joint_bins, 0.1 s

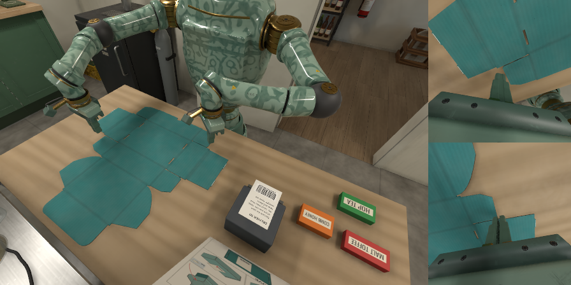R joints 93 29 -87 67 119 -107 72, 606 -214 46, -1 -2 -100, 1 -100 2, 3. L joints 87 44 -84 118 117 -111 71, 429 166 46, 0 -1 -100, -62 -78 1, 0. Torso joints 284. Base. Camera 829 408 550, -58 -33 -74, -52 86 2

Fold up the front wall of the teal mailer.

131 126 126 138 131 127 142 78 130 122 127 131 130 126 125 0 128 128 128 128
